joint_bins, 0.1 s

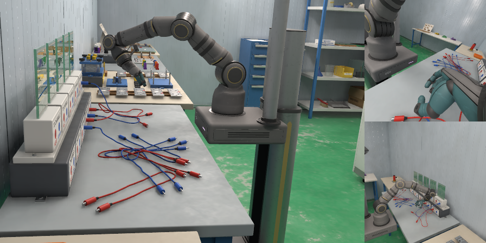R joints -6 42 -34 76 31 112 -124, 399 -71 135, -47 -18 -87, -26 97 -6, 13, tips 14 22 90, 14 57 92, 5 37 62. Torso joints 536. Base. Camera 502 1585 439, -16 -95 -26, -99 15 5

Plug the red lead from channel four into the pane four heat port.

126 131 131 132 116 123 114 40 128 128 128 128 128 128 128 128 128 128 128 128 128
